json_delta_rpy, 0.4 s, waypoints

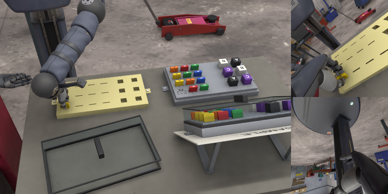R 60 -171 683, 5 98 20, -58 19 -80, 96, tips 15 -12 123, 21 106 124, 4 106 125, -13 107 122, -28 104 102. L 516 17 905, -4 2 -100, 99 -12 -4, 8, tips 15 -34 124, 23 -57 126, 7 -58 125, -10 -40 66, -21 -39 59. Base. Camera 1305 79 1666, -68 21 -70, 29 96 0

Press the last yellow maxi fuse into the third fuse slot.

{"right": {"position": {"x": -0.1, "y": 0.2, "z": 0.1}}, "left": {"position": {"x": 0.7, "y": -0.3, "z": 6.3}, "grip": 0.00, "thumb": {"thumb_x": 0.9, "thumb_y": -13.4, "thumb_z": -4.5}, "index": {"index_x": -0.5, "index_y": 7.0, "index_z": -2.6}, "middle": {"middle_x": -0.9, "middle_y": 6.1, "middle_z": -2.4}, "ring": {"ring_x": 0.0, "ring_y": -1.0, "ring_z": -2.0}, "little": {"little_x": 0.0, "little_y": 0.0, "little_z": -1.0}}}
